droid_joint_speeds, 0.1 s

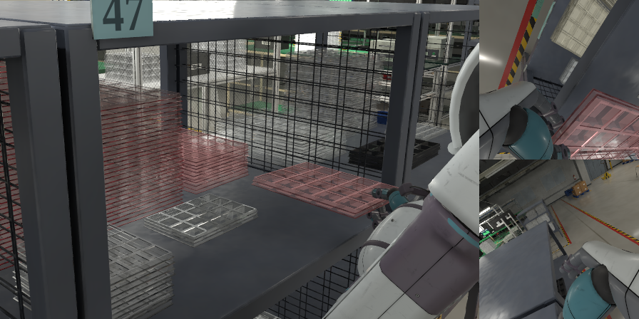R joints 40 144 31 141 -79 100 10, 440 -339 1434, 80 -29 -52, -40 -91 -9, 119, tips 21 -14 152, 30 130 154, 6 130 155. L joints 57 9 -82 128 -14 -92 -124, 473 -243 919, 87 -50 4, -4 2 100, 13, tips 22 -38 153, 33 -71 155, 6 -73 155. Torso joints 447. Camera -20 819 1363, 61 -73 -30, -76 -65 2

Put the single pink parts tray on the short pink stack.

[-0.01, 0.01, 0.01, 0.00, 0.01, 0.00, 0.00, 0.00, 0.000, 0.000, 0.000, 0.000, 0.000, 0.000, 0.000, 0.000, 0.000, 0.20, -0.04, 0.27, -0.02, 0.33, -0.03, -0.12, 1.00, 0.000, 0.000, 0.000, 0.000, 0.000, 0.000, 0.000, 0.000, 0.000, 0.000]
